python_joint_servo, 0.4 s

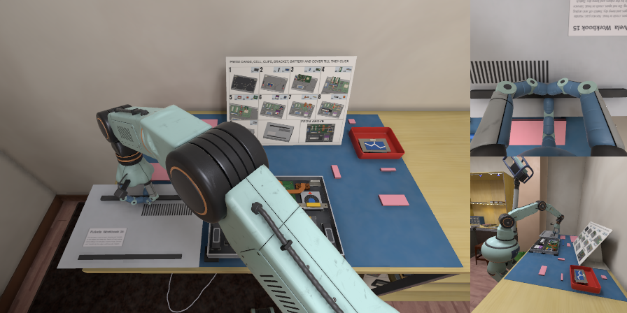R joints -46 53 57 5 74 -16, 364 475 38, -29 0 -96, 48 87 -14, 8, tips 0 -8 133, 6 1 133, -19 11 133. Torso joints 230. Base. Head 0 52. Camera 50 210 648, 62 0 -79, 0 -100 0
arm.servo_j([-0.802, 0.932, 0.997, 0.093, 1.297, -0.273])
arm.gripper.move(0.008)
arm.move_thumb(0.000, -0.008, 0.133)
arm.move_index(0.006, 0.001, 0.133)
arm.move_middle(-0.019, 0.011, 0.133)
torso.move(0.230)
base.move(0.000, 0.000, 0.000)
head.move(-0.001, 0.908)

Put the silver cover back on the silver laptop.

arm.servo_j([-0.788, 0.861, 1.065, 0.098, 1.294, -0.291])
arm.gripper.move(0.000)
arm.move_thumb(0.000, 0.002, 0.125)
arm.move_index(-0.008, -0.005, 0.120)
arm.move_middle(-0.004, 0.002, 0.123)
